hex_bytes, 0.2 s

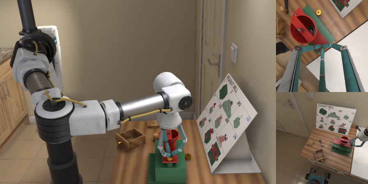R 79 647 918, 2 98 18, 29 17 -94, 7, tips 0 -12 200, 11 3 199, -4 5 198. Camera 779, -2 40 92, 100 6 0

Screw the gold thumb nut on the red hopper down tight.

8068028087F77F5D48EA08008008007F980E8017DD7FE804
